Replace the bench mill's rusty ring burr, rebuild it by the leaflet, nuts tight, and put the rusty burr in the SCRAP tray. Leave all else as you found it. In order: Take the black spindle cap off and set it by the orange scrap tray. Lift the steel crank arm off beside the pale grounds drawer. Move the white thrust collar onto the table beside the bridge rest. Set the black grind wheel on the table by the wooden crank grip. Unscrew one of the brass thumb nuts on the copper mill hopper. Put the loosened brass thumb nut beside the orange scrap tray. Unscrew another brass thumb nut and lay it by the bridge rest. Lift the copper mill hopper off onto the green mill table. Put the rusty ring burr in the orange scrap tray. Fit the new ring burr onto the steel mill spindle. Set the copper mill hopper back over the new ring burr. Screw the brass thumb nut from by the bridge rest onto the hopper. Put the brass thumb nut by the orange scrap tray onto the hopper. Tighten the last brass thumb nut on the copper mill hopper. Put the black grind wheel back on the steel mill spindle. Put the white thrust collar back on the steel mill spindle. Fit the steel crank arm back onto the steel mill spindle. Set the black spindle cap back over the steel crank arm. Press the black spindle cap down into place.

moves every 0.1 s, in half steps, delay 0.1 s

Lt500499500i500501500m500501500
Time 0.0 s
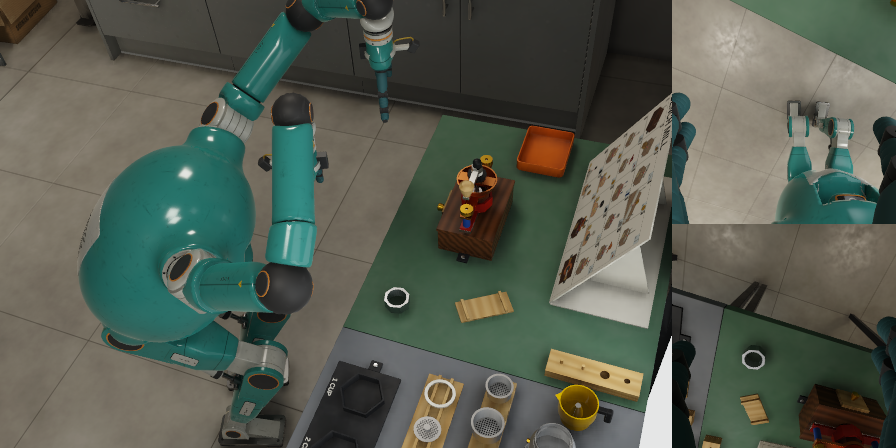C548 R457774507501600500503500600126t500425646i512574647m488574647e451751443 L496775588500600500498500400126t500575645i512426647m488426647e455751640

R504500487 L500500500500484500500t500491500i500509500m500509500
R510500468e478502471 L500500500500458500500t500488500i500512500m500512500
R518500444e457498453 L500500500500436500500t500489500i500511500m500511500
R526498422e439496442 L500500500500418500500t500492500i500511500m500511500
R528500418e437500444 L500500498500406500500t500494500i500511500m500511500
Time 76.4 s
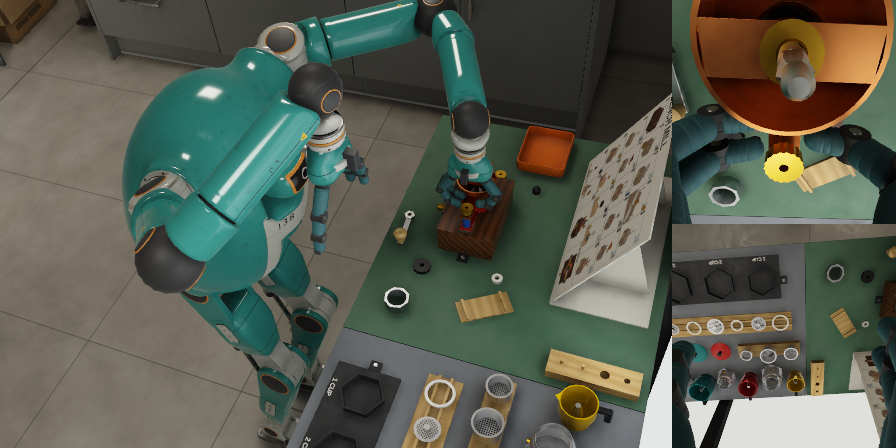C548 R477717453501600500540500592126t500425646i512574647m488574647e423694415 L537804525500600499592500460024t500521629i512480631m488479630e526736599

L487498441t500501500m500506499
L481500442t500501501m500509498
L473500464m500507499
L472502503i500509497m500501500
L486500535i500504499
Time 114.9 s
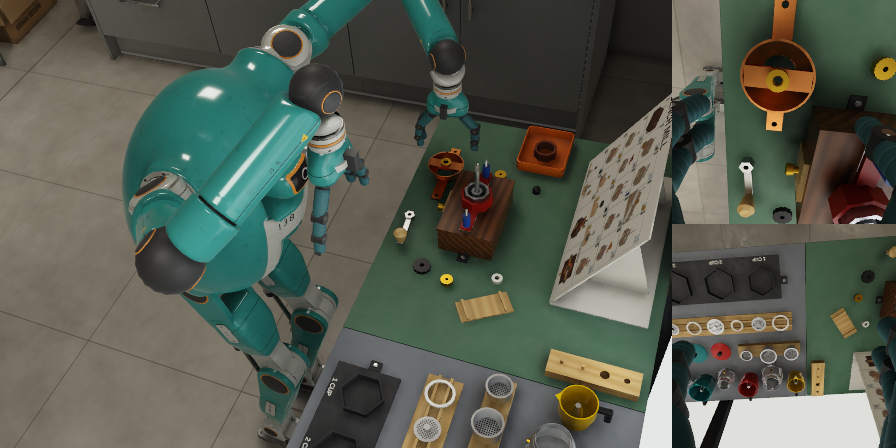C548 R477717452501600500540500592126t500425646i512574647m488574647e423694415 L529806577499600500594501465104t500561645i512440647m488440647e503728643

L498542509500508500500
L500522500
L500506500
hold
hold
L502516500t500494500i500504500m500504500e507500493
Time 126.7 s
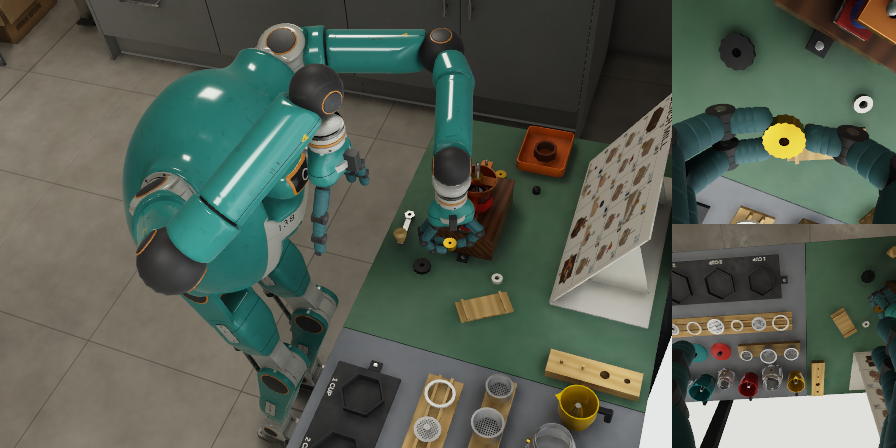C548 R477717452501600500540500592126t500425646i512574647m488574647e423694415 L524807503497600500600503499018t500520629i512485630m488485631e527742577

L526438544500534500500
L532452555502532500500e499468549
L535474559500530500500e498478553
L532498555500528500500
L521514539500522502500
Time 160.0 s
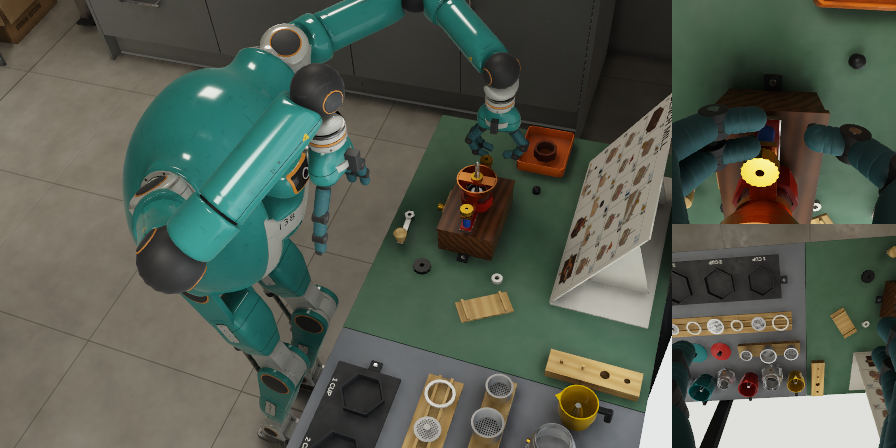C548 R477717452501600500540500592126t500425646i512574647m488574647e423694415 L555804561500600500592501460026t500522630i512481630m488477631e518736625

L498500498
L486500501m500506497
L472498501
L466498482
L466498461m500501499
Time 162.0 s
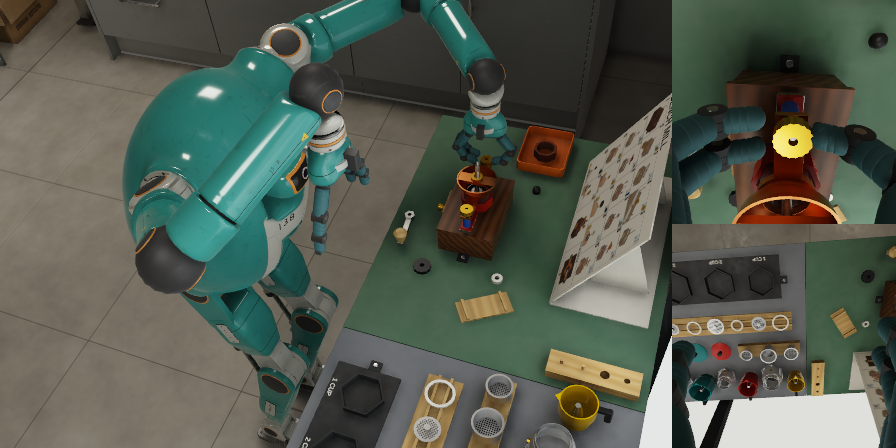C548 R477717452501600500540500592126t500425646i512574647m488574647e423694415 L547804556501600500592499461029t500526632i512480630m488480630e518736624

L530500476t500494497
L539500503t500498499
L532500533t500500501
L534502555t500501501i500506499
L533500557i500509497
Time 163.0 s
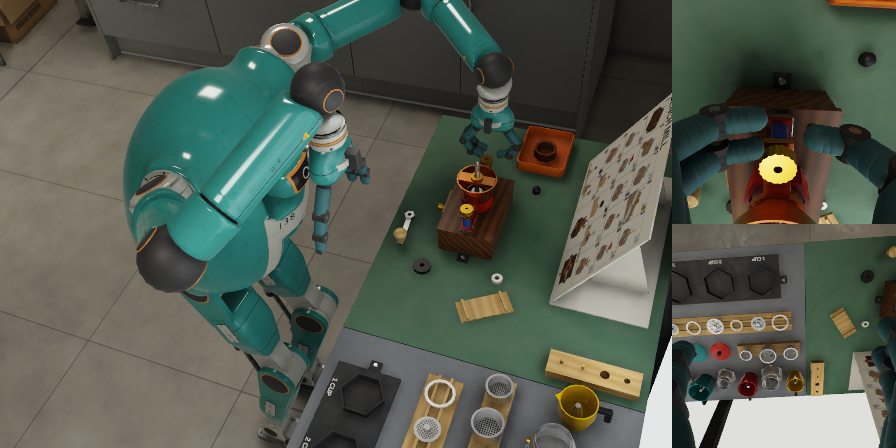C548 R477717453501600500540500592126t500425646i512574647m488574647e423694415 L551804560500600500592500461024t500521630i512481630m488480630e517736626

L498502488500450500500i500499500
L502502502500440500500m500499500
L500502502500444500500m500499500
L500500500500466500500
L500500500500488500500
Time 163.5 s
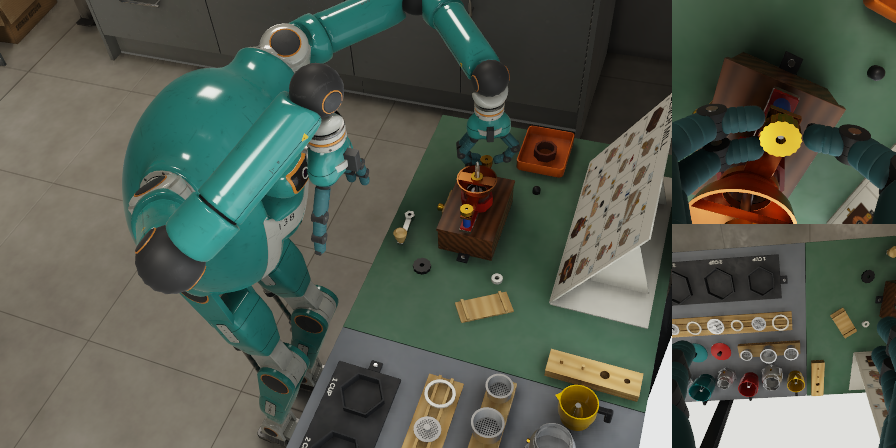C548 R477717452501600500540500592126t500425646i512574647m488574647e423694415 L549804556500600500600500501025t500521630i512480631m488480631e518737623

hold
hold
L500500500500500500500
Lt500496500i500505500m500504500
Lt500495500m500505500
Li500505500m500505500
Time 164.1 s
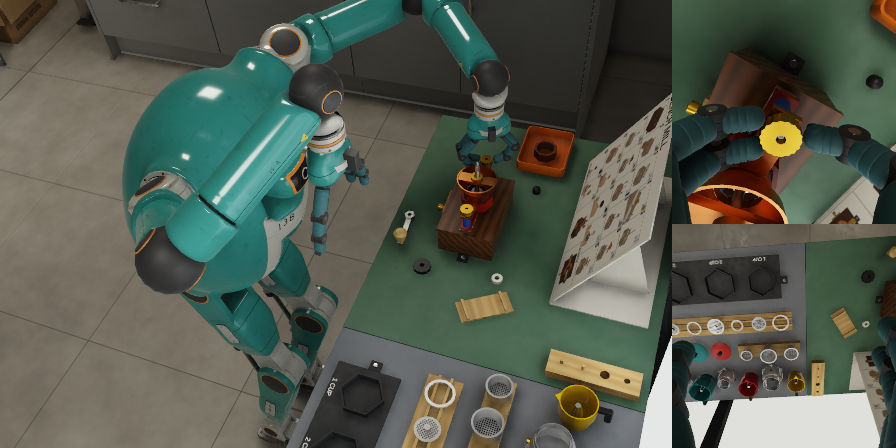C548 R477717452501600500540500592126t500425646i512574647m488574647e423694415 L549804555500600500600500506023t500521630i512481631m488480631e518737623

Lt500498498i500503498m500503498
Lt500490493i500510494m500509495
Lt500482488i500516491m500515491
L500500500500506500500t500481487i500517490m500516490e500492500
L500498500500538500500t500480488i500517491m500517491
L500498498500570500500t500481488
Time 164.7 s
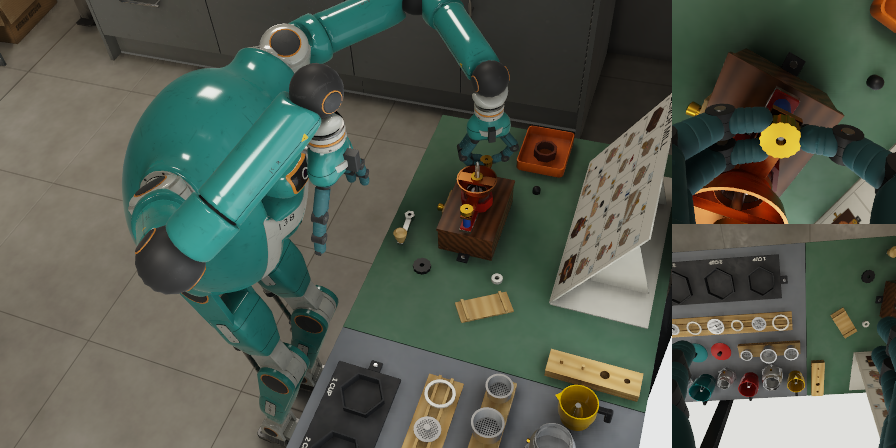C548 R477717452501600500540500592126t500425646i512574647m488574647e423694415 L549804556500600500600500505016t500517628i512485630m488484629e518736623

L500498498500586500500
L500498498500586500500
L500498498500566500500
L500500502500480500500
hold
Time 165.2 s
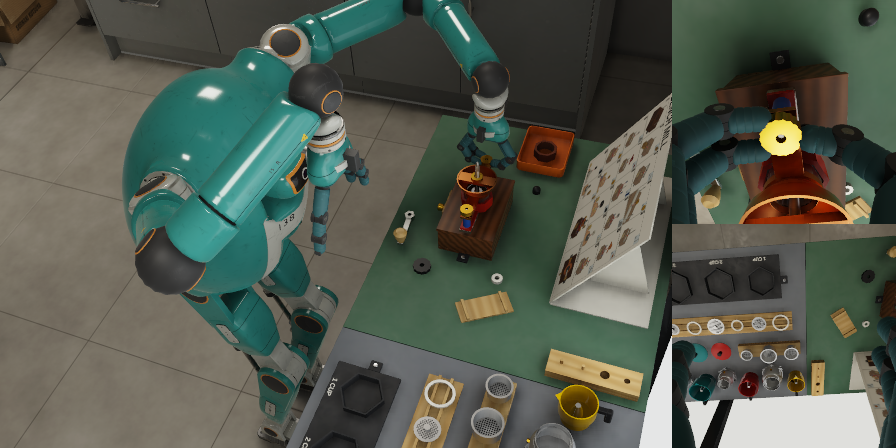C548 R477717452501600500540500592126t500425646i512574647m488574647e423694415 L549804555500600500581500441015t500517629i512484630m488485630e519737623

hold
L500500502500498500500
hold
Lt500487492i500512494m500510495
Lt500497498i500503499m500503499
Lt500501500i500499500m500499500
Lt500502500i500498500m500498500
Lt500503500i500497500m500497500
Lt500504500i500496500m500496500
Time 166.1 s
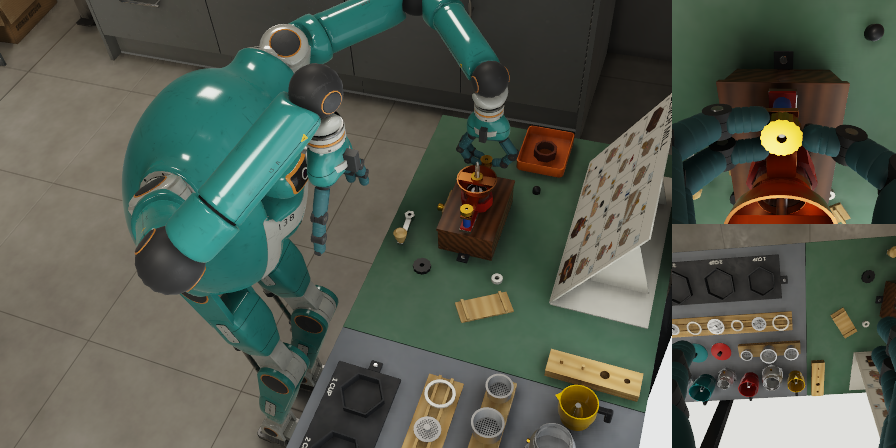C548 R477717452501600500540500592126t500425646i512574647m488574647e423694415 L549804555500600500590500457021t500520629i512482631m488483630e519737623

Lt500504500i500496500m500495500
Lt500502500m500496500
Lm500498500
hold
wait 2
L500478500t500505500i500494500m500495500
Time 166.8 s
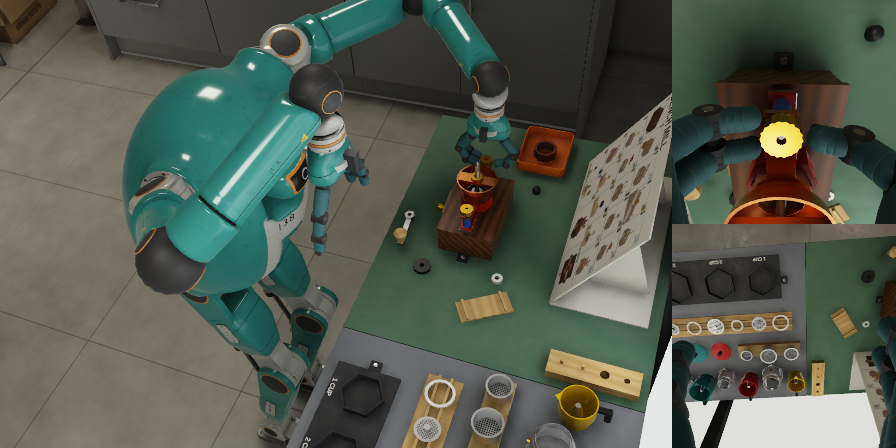C548 R477717452501600500540500592126t500425646i512574647m488574647e423694415 L549804555500600500591500458029t500524629i512478631m488478631e519737623

L500454498t500512504i500486506m500486506
L492430491t500515509i500487508m500487508
L480418479t500512509i500489508m500489508
L465422462m500494504
R500500500 L451436444500498502500t500502502
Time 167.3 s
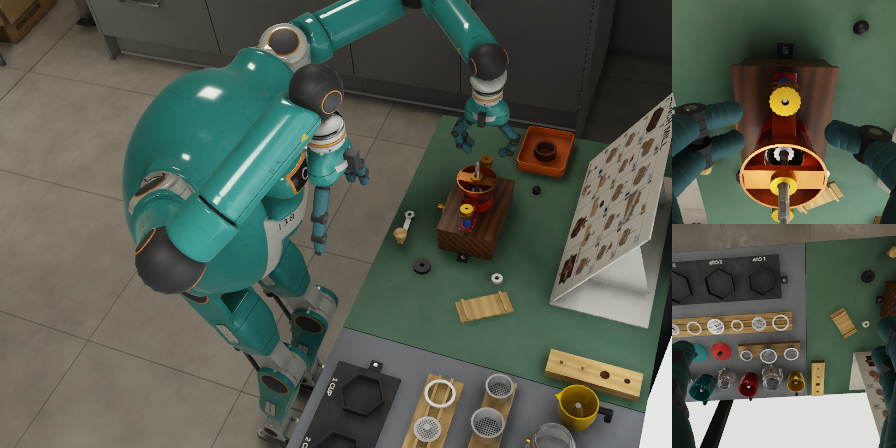C548 R477717452501600500540500592126t500425646i512574647m488574647e423694415 L546788552500600500591500458060t500539638i512462639m488462639e519730621

L441460432e519480450
L435482422e522486441
L433506421502500502500
L433524425
L436542428
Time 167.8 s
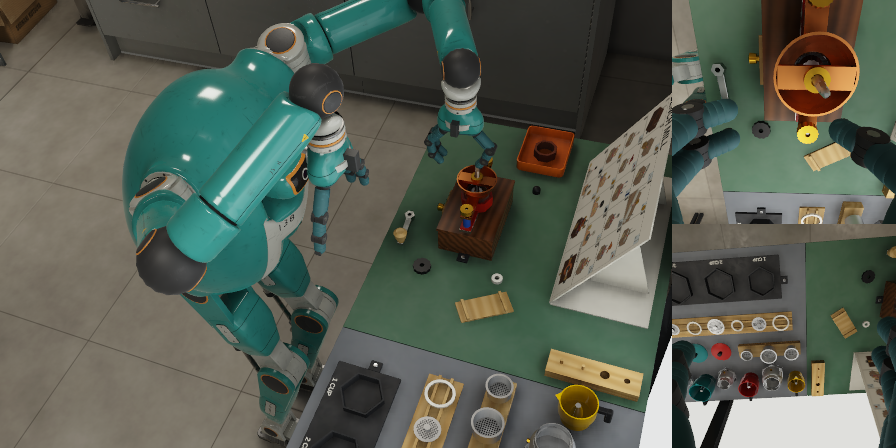C548 R477717452501600500540500592126t500425646i512574647m488574647e423694415 L531781534499600501591501459062t500540639i512461640m488461640e523728608

L441554434498498500500
L448568440
L456578447500498502500
L461588456
L469592465
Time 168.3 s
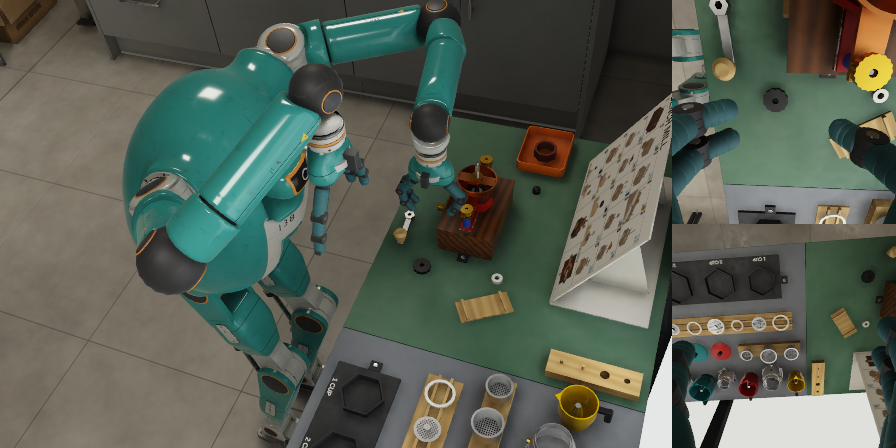C548 R477717452501600500540500592126t500425646i512574647m488574647e423694415 L515798517498600501592502460062t500540639i512461640m488461640e527737590

L479594475
L487588484500498500500
L492568491
L495546497
L500522500
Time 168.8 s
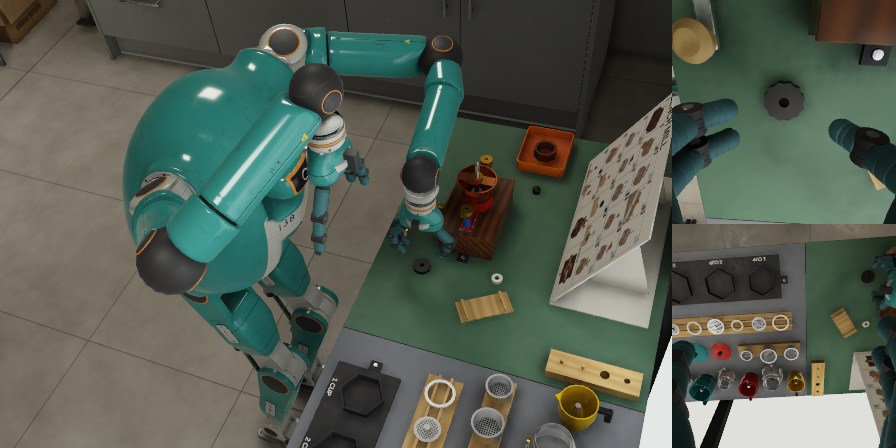C548 R477717452501600500540500592126t500425646i512574647m488574647e423694415 L509821511498600502592503461062t500540639i512461640m488461640e527751582

hold
L500500500
hold
L500502500t500498497i500504494m500504494
L500516500t500495493i500505493m500505493
L500534500i500504493m500505493e496512499
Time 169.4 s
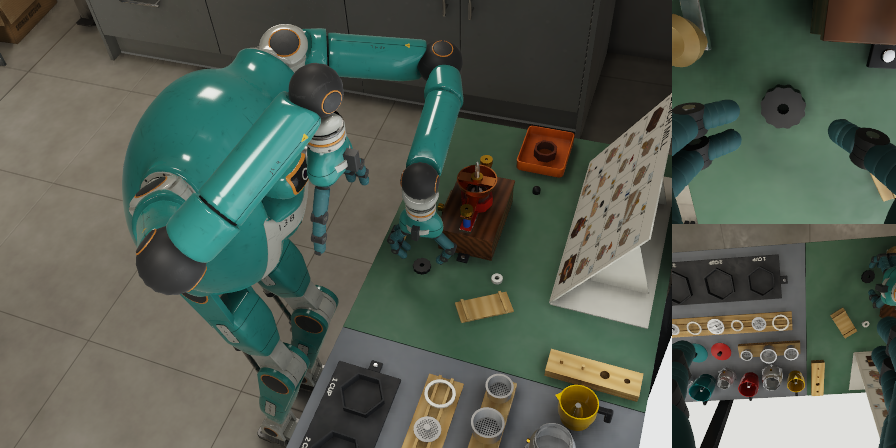C548 R477717452501600500540500592126t500425646i512574647m488574647e423694415 L509825511498600501592502461058t500539637i512464637m488464637e527753582

L500540500t500497496i500504495m500505495e495516497
L500536498498500500500t500499498i500505497m500505497e496518499
L498534500t500499498i500505498m500504499
L500524500t500498498m500505500
L500514500t500497499i500505500m500505500
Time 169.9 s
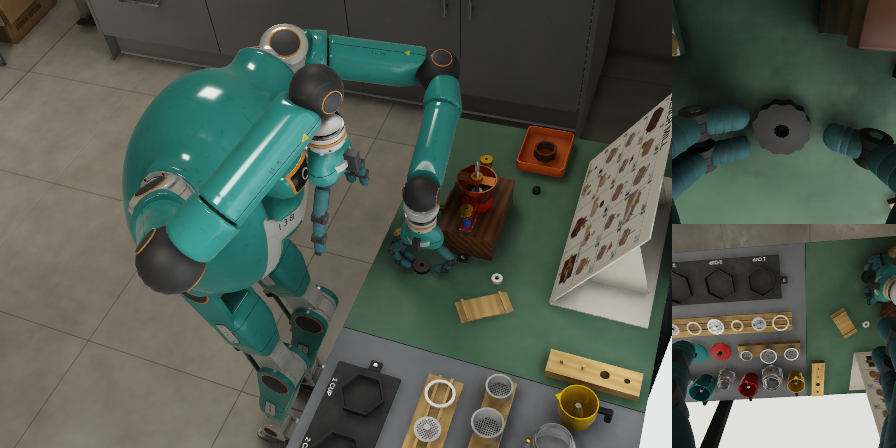C548 R477717452501600500540500592126t500425646i512574647m488574647e423694415 L509834510498600501592502461046t500534630i512471630m488471631e526757581

Lt500496500i500505500m500505500
Lt500496501i500505500m500505500
Lt500493501i500505500m500505500
Li500505500m500505500
Lt500500501i500500501m500501500
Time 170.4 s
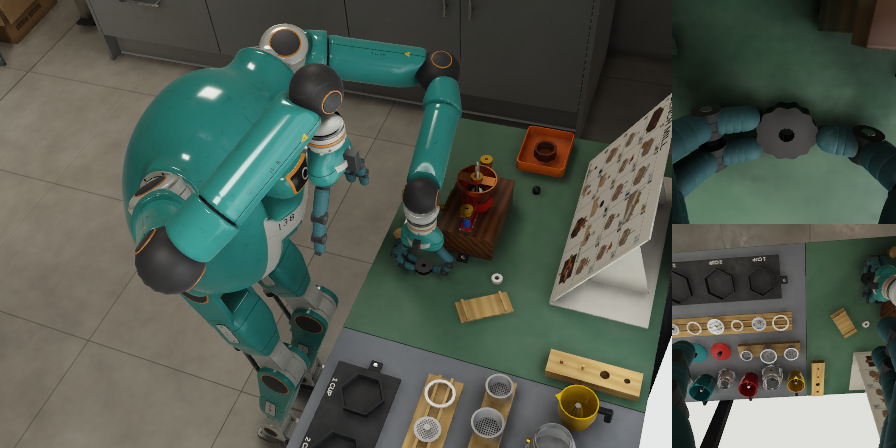C548 R477717452501600500540500592126t500425646i512574647m488574647e423694415 L509835510498600500592502461034t500529629i512477631m488478631e526758581

Lt500499499i500502499m500502499
Lt500496498i500504498m500504498
Lt500493498i500505498m500505498
hold
Lt500492499i500506498m500506498
hold
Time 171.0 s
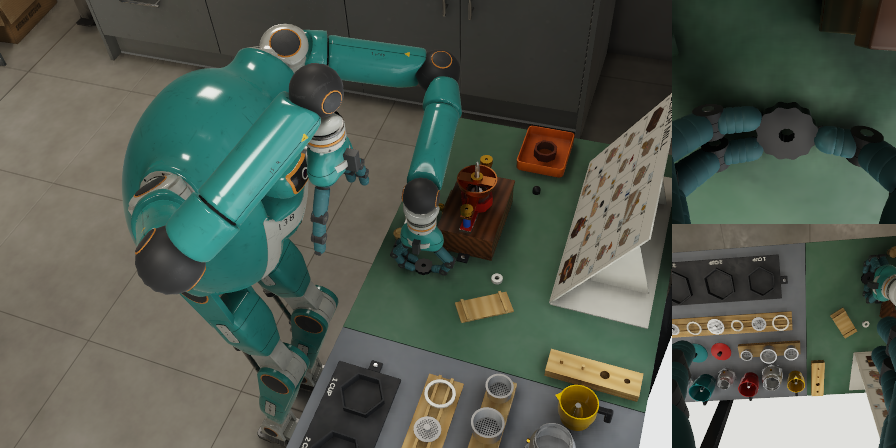C548 R477717452501600500540500592126t500425646i512574647m488574647e423694415 L509835510498600500592502461032t500528628i512478630m488479630e526758581

L498502502
L498494502
L500482502
L505464503t500494498
L507448505t500495499i500505499m500505499
L514430510
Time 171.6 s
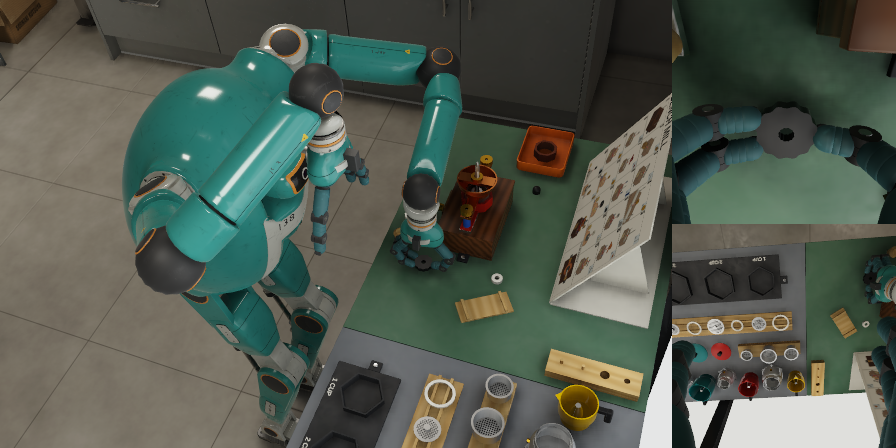C548 R477717452501600500540500592126t500425646i512574647m488574647e423694415 L510831511498600501592502461032t500528629i512478630m488479631e526756582

L521416516t500495498
L529412523
L534412528
R500500500 L538416530
L543416533
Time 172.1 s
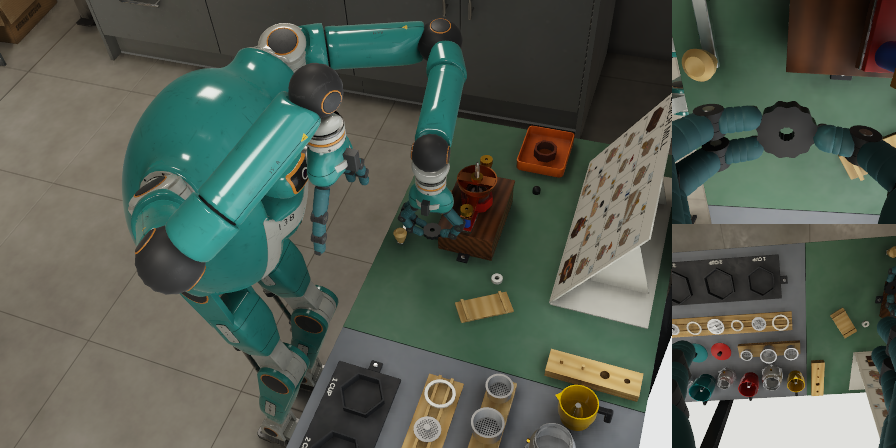C548 R477717452501600500540500592126t500425646i512574647m488574647e423694415 L516809516498600500592502461032t500528630i512478631m488479631e527743589

L545420536
L550422538
L552426539500502500500
L554430539e488460535
L552442539500500500500
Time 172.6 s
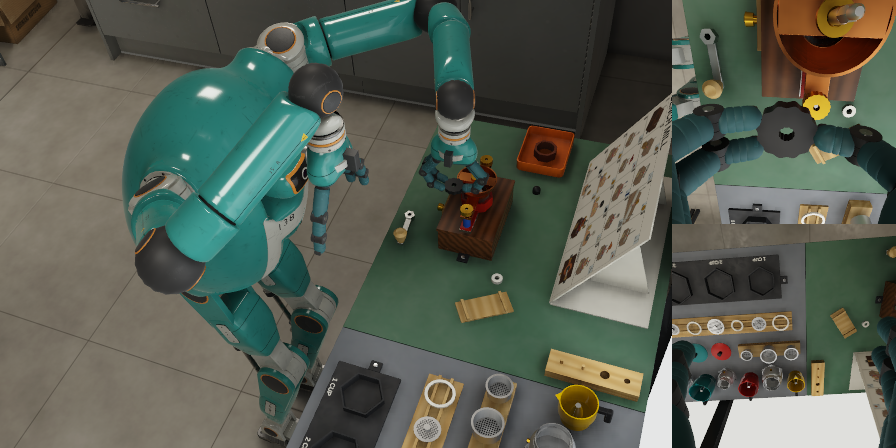C548 R477717452501600500540500592126t500425646i512574647m488574647e423694415 L531785527498600500592502460032t500528630i512478631m488479631e525729602

L547458536
L536484528
L523504516
L512508508
hold
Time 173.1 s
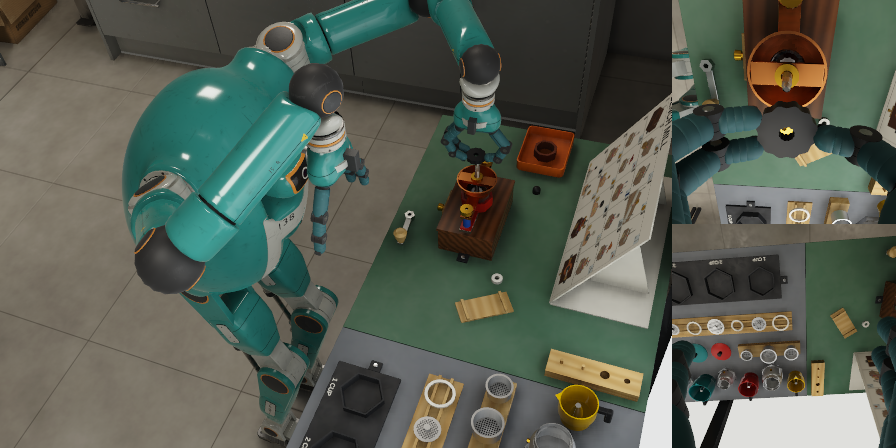C548 R477717452501600500540500592126t500425646i512574647m488574647e423694415 L540778534497600500592503460032t500528630i512478631m488479631e524727606

hold
hold
L499516508500500498500
L501532518497500496500
L501532518
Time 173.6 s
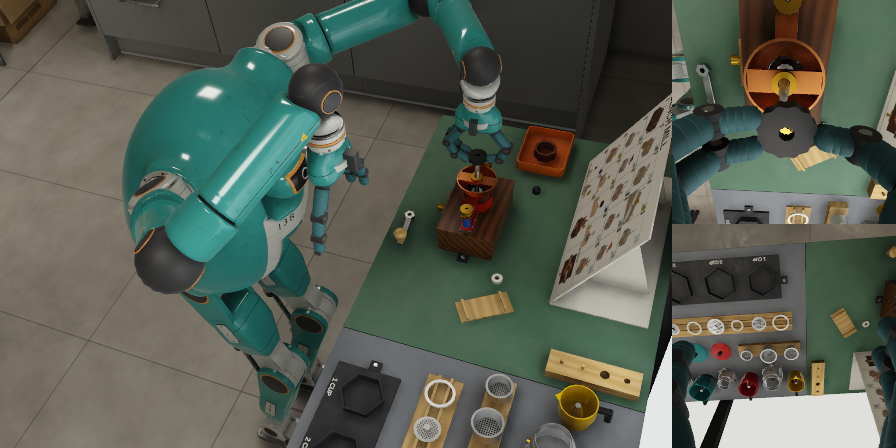C548 R477717452501600500540500592126t500425646i512574647m488574647e423694415 L541781536499600500592501460032t500528630i512478631m488479631e523728607

L502524512
L501522504
L500524500
L500530500
L500536500
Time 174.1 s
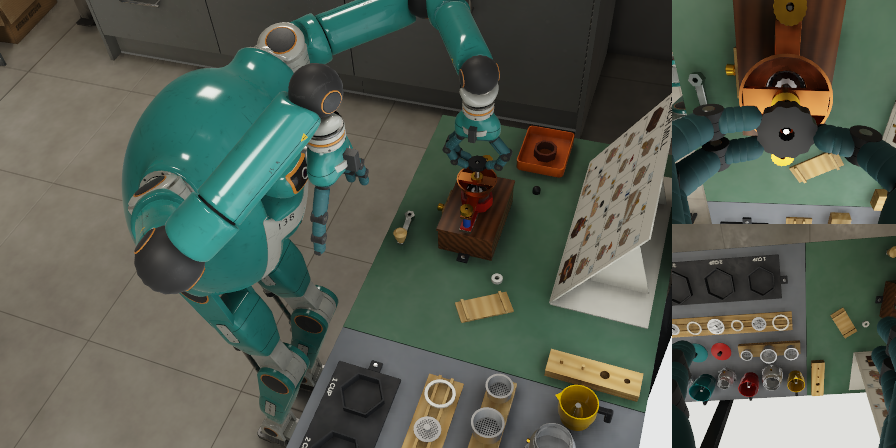C548 R477717452501600500540500592126t500425646i512574647m488574647e423694415 L541788538499600499592500460032t500528630i512478631m488479631e523731611

L500536500
L500530500
L500518500
hold
hold
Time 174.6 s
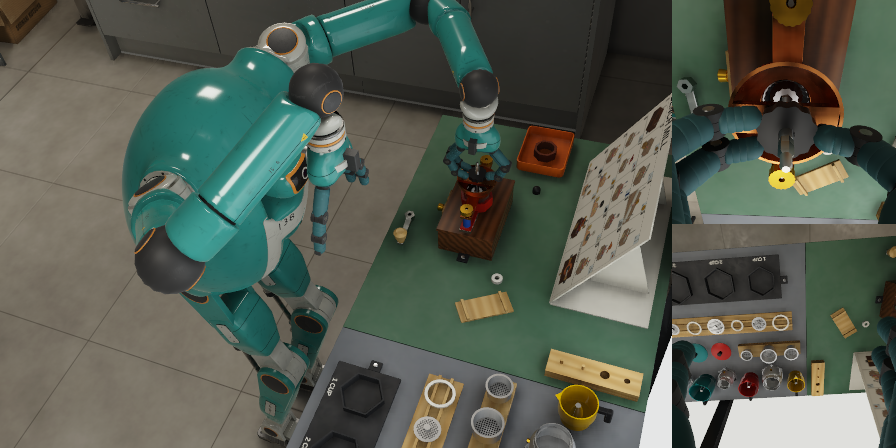C548 R477717452501600500540500592126t500425646i512574647m488574647e423694415 L541795538499600499592500460032t500528630i512478631m488479631e523735611

hold
Lt500497499i500502499m500502499
Lt500501500i500501500m500501500
Lt500502500i500498500m500498500
Lt500503500i500497500m500497500
Lt500503500i500496500m500496500
Lt500506501i500492500m500490500
Lt500503500
Lt500501499m500494499
